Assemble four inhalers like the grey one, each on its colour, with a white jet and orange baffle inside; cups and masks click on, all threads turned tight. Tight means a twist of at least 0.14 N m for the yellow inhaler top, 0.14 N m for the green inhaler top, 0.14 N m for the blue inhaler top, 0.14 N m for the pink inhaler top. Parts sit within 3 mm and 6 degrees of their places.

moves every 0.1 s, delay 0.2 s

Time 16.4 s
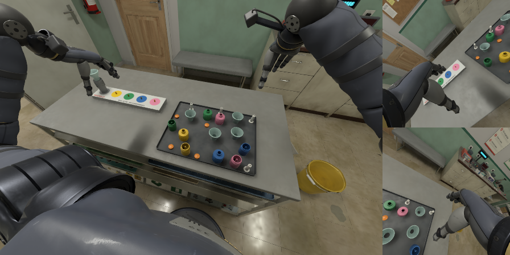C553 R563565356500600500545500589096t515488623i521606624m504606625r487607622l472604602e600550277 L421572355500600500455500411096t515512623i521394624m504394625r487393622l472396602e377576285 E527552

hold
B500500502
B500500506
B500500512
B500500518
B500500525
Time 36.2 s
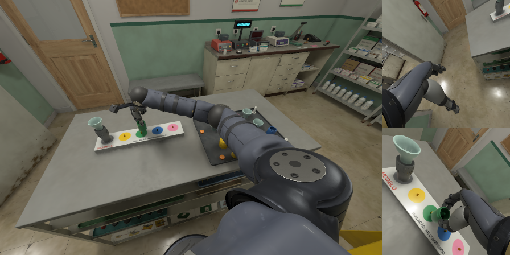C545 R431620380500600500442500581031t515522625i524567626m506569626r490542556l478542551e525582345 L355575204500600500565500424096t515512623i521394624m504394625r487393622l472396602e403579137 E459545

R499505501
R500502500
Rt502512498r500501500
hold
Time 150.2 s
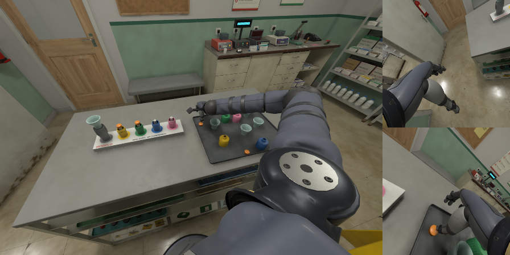C545 R514632409495597525482475595064t515507624i524586625m506586625r490540566l479539560e586559338 L355571204500600500565500424096t515512623i521394624m504394625r487393622l472396602e402577137 E459545

R502492490491500498500t500505500i500495500m500495500
R503493485487500498500i500495500m500495500
R504498483486501497500t500504500i500498500m500498500
R503502486488501498500t501520497i499490499m500491498r500500498l500500498
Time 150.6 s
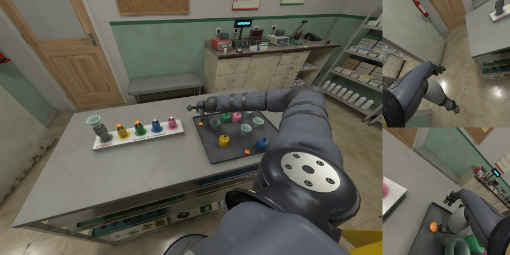C545 R515630405497599513482487597056t515511624i524582625m506582625r490540566l479539560e587558337 L355571204500600500565500424096t515512623i521394624m504394625r487393622l472396602e401577137 E459545

R501504490491500499500t500505500i500497500m500497500r499500500l501500500
R501503495t501518497i499490499m500490498r500501498l500500498
Rt500490501i500504500m500504501r500500501l500500501
Ri500504500m500504501r500500501
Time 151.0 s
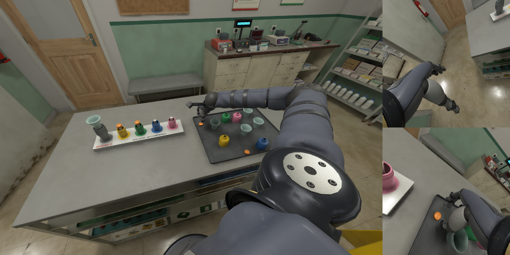C545 R516631400499600500482500598038t515523624i523576625m506576624r490540565l479539559e587557337 L355571204500600500565500424096t515512623i521394624m504394625r487393622l472396602e401577137 E459545

hold
hold
hold
hold
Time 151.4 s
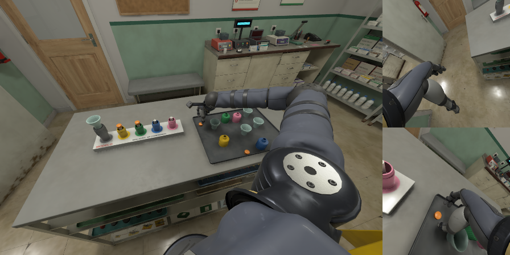C545 R516631400499600500482500598051t515514624i523580625m506580625r490540566l478539559e587557337 L355571204500600500565500424096t515512623i521394624m504394625r487393622l472396602e402577137 E459545

hold
R500508500t500506500i500495500m500495500
R500516500
R500518500m500495500
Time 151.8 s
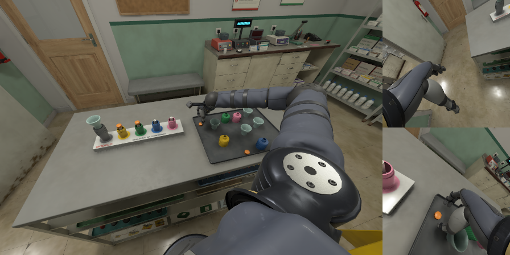C545 R516633400499600500482500598047t515516624i523578625m506578625r490540566l478539559e587558337 L355571204500600500565500424096t515512623i521394624m504394625r487393622l472396602e401577137 E459545

R500516500t500504500i500496500m500495500
R500513499t500504500i500496500m500495500
R500509500i500496500m500495500
R500505500t500504500i500496500m500495500
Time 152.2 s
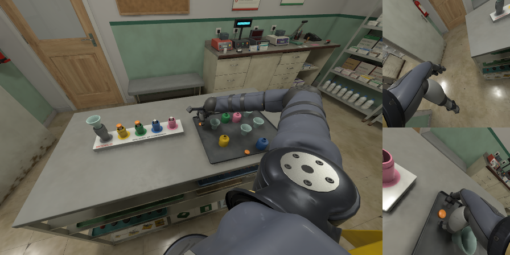C545 R516639400499600500482500598037t515521624i523573625m506572625r490540566l478539559e585559338 L355571204500600500565500424096t515512623i521394624m504394625r487393622l472396602e401577137 E459545

R500502500t500504500i500496500m500495500
Ri500496500m500495500
Rt500504500i500496500m500495500
Rt500505500i500496500m500495500
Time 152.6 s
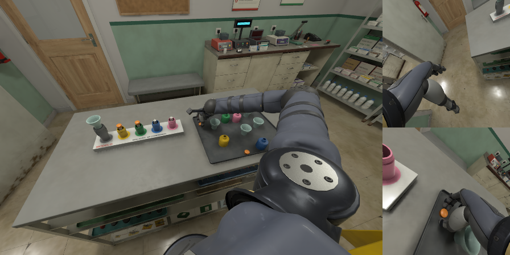C545 R516640400499600500482500598027t515525624i523568625m506565625r490540566l478539559e585560338 L355571204500600500565500424096t515512623i521394624m504394625r487393622l472396602e401577137 E459545

Ri500496500m500495500
Rt500505500i500496500m500495500
Rt500501500i500496501m500499500
R500499500i500496500
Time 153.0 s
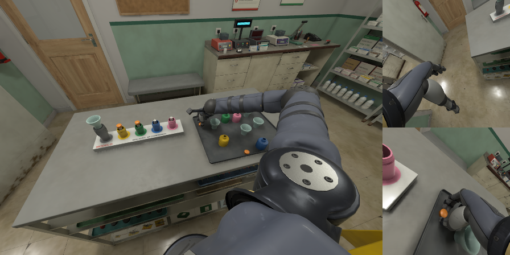C545 R516640400499600500482500598021t515527625i523564625m506562626r490540566l478539559e585560338 L355571204500600500565500424096t515512623i521394624m504394625r487393622l472396602e402577137 E459545

R497487499t500504499i500500499m500497499
R492473498t500508498i500500499m500496498r500500498l501500498
R480465495500499499500r500500497
R466464492i500498500l501500497e485493510
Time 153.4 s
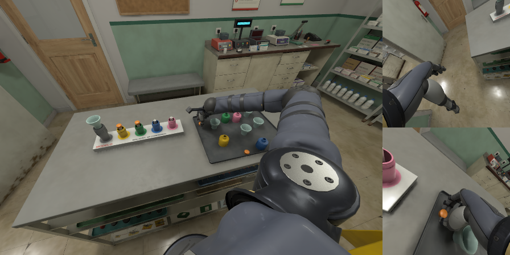C545 R514635399499600500482500598020t515527625i524563625m506561626r490540565l478539559e586559338 L355571204500600500565500424096t515512623i521394624m504394625r487393622l472396602e401577137 E459545

R457467491500498500500t500506499m500496499r500501497e477493514
R453472490l500501498e471493516
R452476489500498500500e468494516
R451478489500498500500e464494516
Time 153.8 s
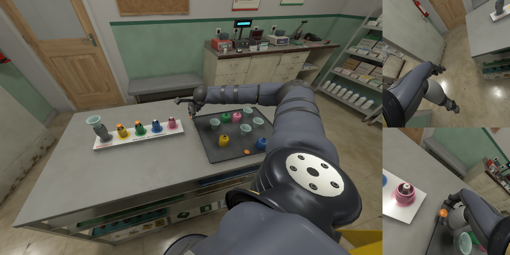C545 R495620395500600500480500598019t516528625i524563626m507561626r490541562l479540556e577556343 L355571204500600500565500424096t515512623i521394624m504394625r487393622l472396602e402577137 E459545

R451480489500498500500
R449482488500498500500
R448486488500498500500
R448490489500498500500
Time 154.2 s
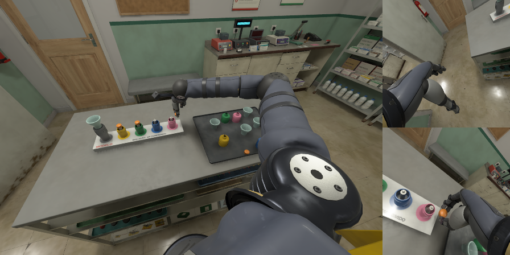C545 R476612391500600500477500597019t516528625i524563626m507561626r490541561l479540556e561553349 L355571204500600500565500424096t515512623i521394624m504394625r487393622l472396602e401577137 E459545

R451497489e455498506
R458504490500499500500e460500503
R473509494e474503502
R487512497500499501500e488504500
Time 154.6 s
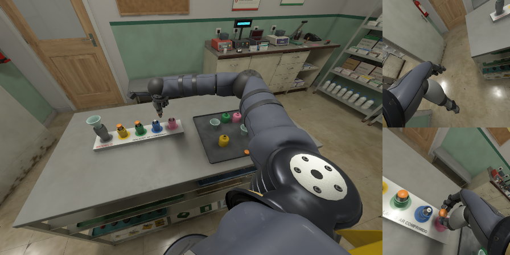C545 R454611386500600500475500597019t516528625i524563626m507561626r490541561l479540556e542553352 L355572204500600500565500424096t515512623i521394624m504394625r487393622l472396602e402577137 E459545

R496508499
R499505500
hold
hold
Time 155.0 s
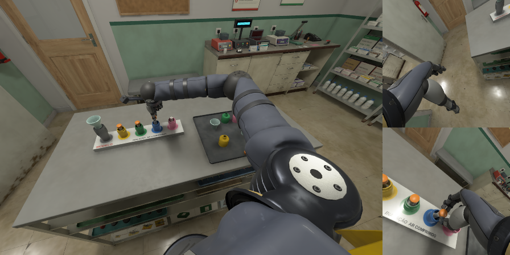C545 R452614386500600500474500597019t516528625i524563626m507561626r490541561l479540556e538554352 L355571204500600500565500424096t515512623i521394624m504394625r487393622l472396602e401577137 E459545

hold
hold
hold
R500502500
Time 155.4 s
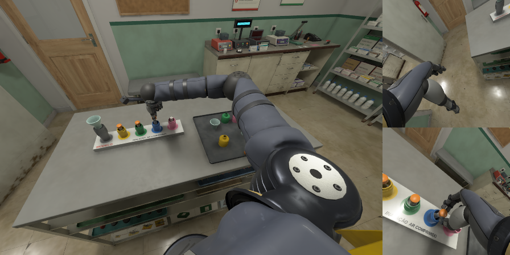C545 R452615386500600500474500597019t516528625i524563626m507561626r490541561l479540556e539555352 L355572204500600500565500424096t515512623i521394624m504394625r487393622l472396602e402577137 E459545

R499504501
R499505501
R500504500
R500505500
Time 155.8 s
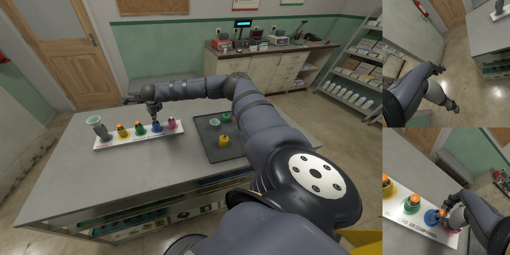C545 R451616386500600500474500597019t516528625i524563626m507561626r490541561l479540556e538555352 L355572204500600500565500424096t515512623i521394624m504394625r487393622l472396602e402577137 E459545

R500505500
R500505500
R500504500
hold
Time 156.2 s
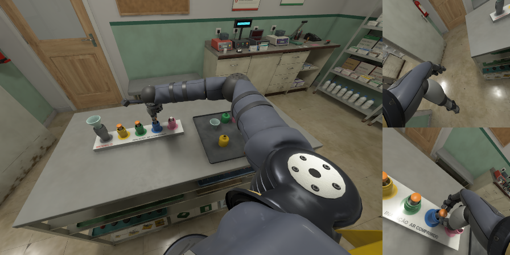C545 R451618386500600500474500597019t516528625i524563626m507561626r490541561l479540556e538556352 L355572204500600500565500424096t515512623i521394624m504394625r487393622l472396602e402577137 E459545

hold
hold
hold
hold
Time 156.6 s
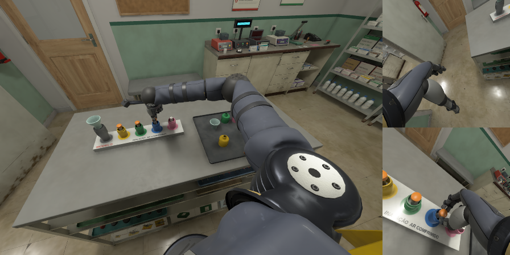C545 R451618386499600500474500597019t516528625i524563626m507561626r490541561l479540556e538556352 L355572204500600500565500424096t515512623i521394624m504394625r487393622l472396602e402577137 E459545

Rt500503499m500498499
R501500500t501500500i500500501m500499500
R501499500t500498500i500502500m500502500
R501497500t500497500i500503500m500503500
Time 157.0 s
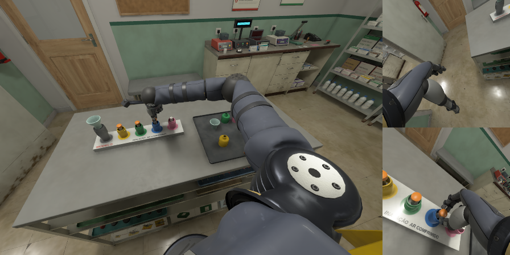C545 R451618386500600500474500597020t516527625i524563626m507561626r490541561l479540556e538556352 L355572204500600500565500424096t515512623i521394624m504394625r487393622l472396602e402577137 E459545

R502491499t499496500i500504500m500504500
R507485498500499500500t500493500i500508500m500510500r500500501l500500501
R522486494501498500500t500486500i500515500m500517500r500500502l500500502
R537490490502496501500t500483499i500519499m500521499r500499503
